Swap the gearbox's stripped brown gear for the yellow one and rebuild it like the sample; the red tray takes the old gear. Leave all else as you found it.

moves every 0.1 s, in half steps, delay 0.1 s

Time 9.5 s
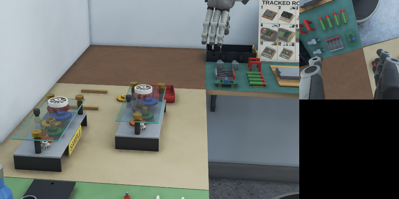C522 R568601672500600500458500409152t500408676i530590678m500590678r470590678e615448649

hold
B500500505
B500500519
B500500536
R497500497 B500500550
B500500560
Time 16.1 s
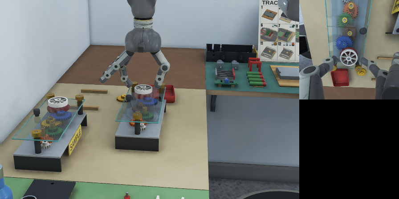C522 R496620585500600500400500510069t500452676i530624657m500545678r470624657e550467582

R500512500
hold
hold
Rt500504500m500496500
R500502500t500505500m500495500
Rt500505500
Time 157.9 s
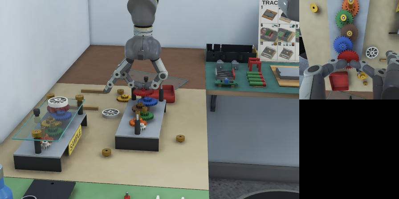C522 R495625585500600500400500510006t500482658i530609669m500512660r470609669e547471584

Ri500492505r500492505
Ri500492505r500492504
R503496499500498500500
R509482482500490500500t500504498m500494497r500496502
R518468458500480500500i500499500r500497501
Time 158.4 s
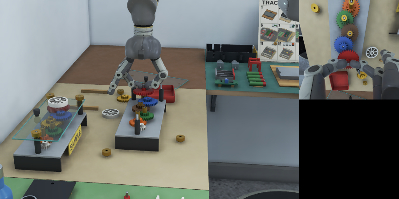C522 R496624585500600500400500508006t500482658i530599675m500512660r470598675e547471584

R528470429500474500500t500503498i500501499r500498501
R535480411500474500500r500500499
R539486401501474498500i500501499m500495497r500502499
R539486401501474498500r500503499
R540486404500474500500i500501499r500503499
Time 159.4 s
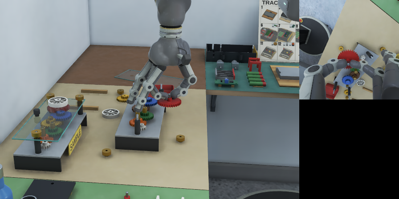C522 R515615536500600500408500461006t500483658i530601673m500512660r470601673e563462561

R526562429501474498500
R521584450498474499500
R512596473498476499500
R505594487497478501500
R502578494497486501500
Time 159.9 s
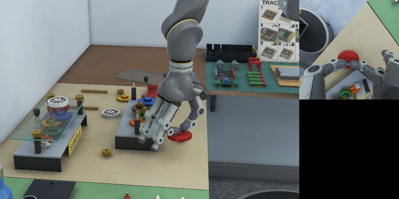C522 R521635521501600501420501440006t500483658i530601673m500512660r470602673e560477549

R499556502
R499534504
R501522503
R500510500
hold
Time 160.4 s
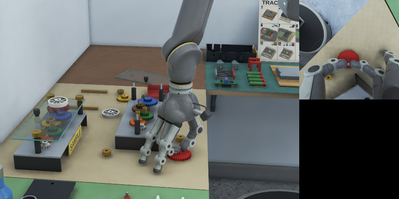C522 R522647521500600500423500436006t500482658i530601673m500512660r470602673e555488546

hold
Rt500502499i500501500m500496498r500501500
R500498500t500501500m500499500r500501500
Rt500499500i500499500m500501500r500499500
R500496500t500498500i500499500m500502500r500499500
R500482500t500496500m500504500
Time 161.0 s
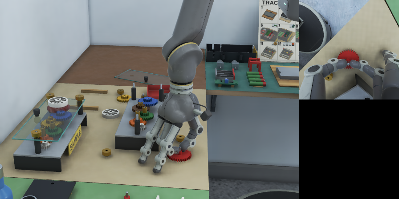C522 R522647521500600500423500436007t500482658i530601673m500512660r470602673e556488546

R500466500t500495500m500505500
R500448500502502501500t500491500i500512493m500511500r500511493
R500438506502506501500t500494500i500515491r500515490
R487432529500518500500i500516490r500518488
R475436561501530498500i500513490r500514490e507446539
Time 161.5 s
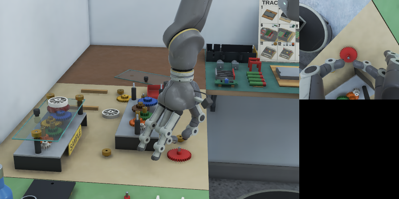C522 R521634521499600500421499439025t500474658i530613666m500523660r470612666e559476550

R464456585501534498500i500509493e493460547
R460478596501534498500i500506495r500504496e480478552
R458488602500536500500r500502498e475486555
R458488602500536500500i500501499e477490556
R458486602500534500500e479492556
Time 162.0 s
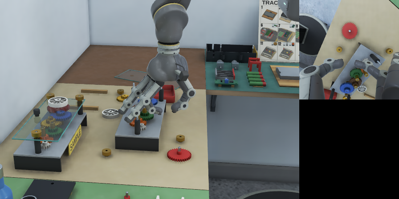C522 R512626543500600500406500465028t500473658i530624657m500524660r470623658e556470561

R458490602500534500500r500501499e480496554
R459490598500534500500
R462494590500534500500i500502498
R474510565500530500500
R487526536500524500500
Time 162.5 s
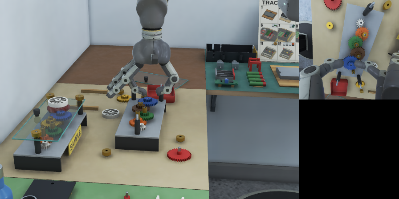C522 R500623572500600500400500501028t500473658i530623659m500524660r470625657e550469577

R495522513500514500500i500503497
hold
R500500500
hold
hold
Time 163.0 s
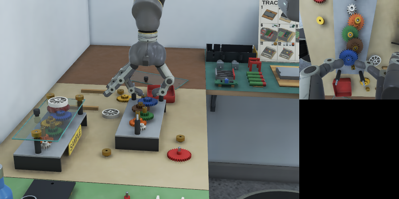C522 R499627575500600500400500510028t500473658i530622659m500525660r470625657e548472578

hold
R500506500500508500500
R500514500500516500500
R500514500
R500510500500504500500
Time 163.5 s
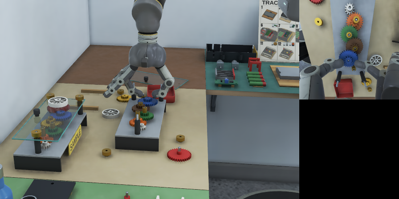C522 R499629575500600500401500516028t500473658i530622659m500525660r470625657e547474577

R500506500
hold
hold
hold
Rt500504500i500502498m500496500
Rt500505500m500495500
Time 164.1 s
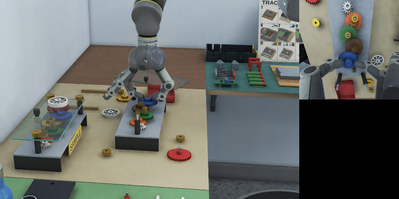C522 R499630575500600500402500517028t500473658i530622659m500524660r470625657e547474577

R500502500m500495500
Rt500504500m500495500
R499500502t500498500m500495500
Rt500500499m500498499r500499501
Rt500502498i500500499m500495497r500495504
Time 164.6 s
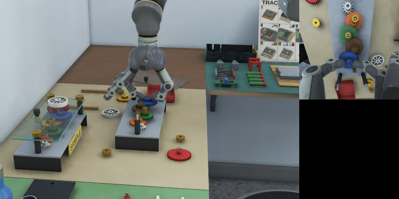C522 R499630575500600500402500517019t500477659i530621660m500519661r470625657e547474577

Rt500503498i500498502m500497498r500493506
R500494500t500504498i500497503m500495498r500493506
R500488500t500505498i500497502r500493505
R500484500i500497503m500493497r500492506
R500482500t500506498i500495503r500492505
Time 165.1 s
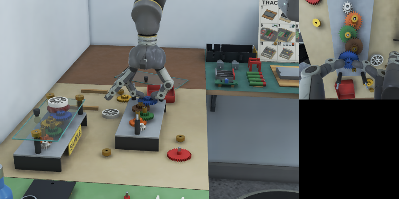C522 R499629575500600500402500517019t500476658i530617664m500519660r470617663e548473577

R500482500t500506497i500493505m500491496r500492505
R500484500t500507497i500495504r500492505
R500490500i500499501r500492505
Rr500492504
Rt500506497i500501499m500490495r500492504
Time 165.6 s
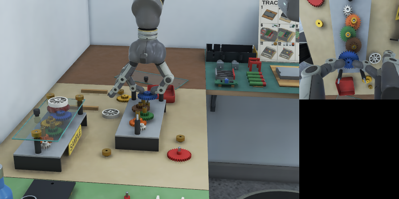C522 R499625575500600500402500517019t500477658i530607671m500519661r470605671e549470577

Rr500492504
R501494498
R500470489500494500500t500505497i500497502m500492496
R496448475500488500500t500504498i500495503
R492450446500486500500m500493497
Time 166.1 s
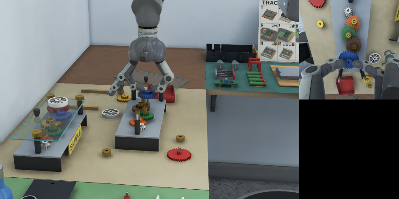C522 R499622574500600500401500516019t500477658i530608670m500519661r470595676e551468577

R490464417501486498500i500498501
R486482399503486499500m500494497r500501499
R486498394502486501500r500503499
R488508395500488500500t500503498r500504498
R487510397500488500500
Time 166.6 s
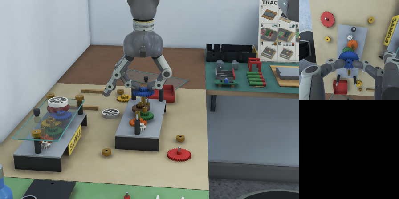C522 R496614552500600500400500502019t500477658i530604673m500519661r470596675e556467565

R485508396500486500500i500501499r500503499
R486510394498486499500r500503499
R488522400497486501500
R488536406499486502500i500499500r500501499
R490556417499486502500
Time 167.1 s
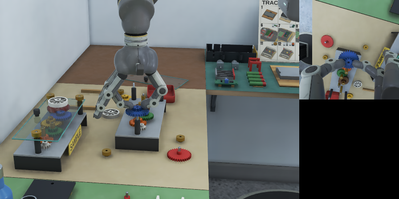C522 R492618523501600500401501489019t500477658i530605672m500519660r470601673e556479552

R491574433499488502500
R493588457497488501500
R495590475497486501500
R498574489497486501500
R500554496499488502500
